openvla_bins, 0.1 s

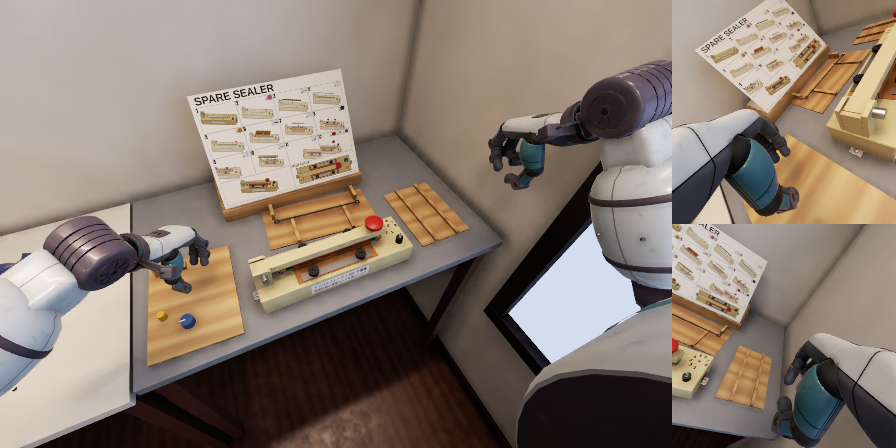R 351 -100 648, 0 66 75, -17 -74 65, 10, tips 24 37 133, 26 80 136, 9 55 92. L -319 107 687, 0 67 74, -9 74 -67, 50, tips 22 -23 153, 34 -93 154, 9 -93 154. Base. Head -24 48. Camera 1498, 0 -66 -75

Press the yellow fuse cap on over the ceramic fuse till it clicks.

128 128 128 128 128 128 22 128 128 128 128 128 128 128 128 128 116 137 124 129 128 130 108 128 128 128 128 128 128 128 128 128 128 128 128 128 128
